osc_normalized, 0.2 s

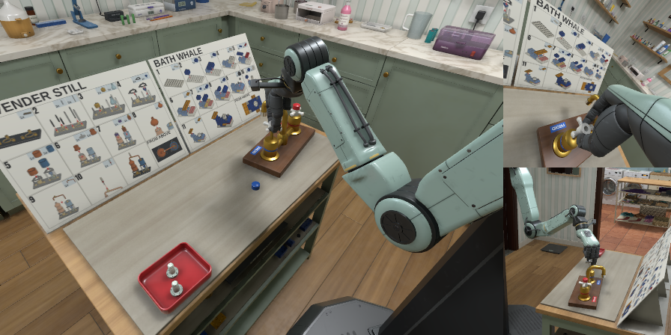R 233 -528 150, -1 -5 -100, -9 -99 5, 9, tips 20 35 148, 22 72 150, 8 54 76, -13 52 68. Base. Camera 466 115 561, -20 -73 -65, -97 23 4

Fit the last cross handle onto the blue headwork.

[0.000, -0.003, -0.017, 0.000, 0.000, 0.000, 1.00, 0.000, 0.000, 0.000, 0.000, 0.000, 0.000, 0.000, 0.000, 0.000, 0.000, 0.000, 0.000, 0.000, 0.000, 0.000]
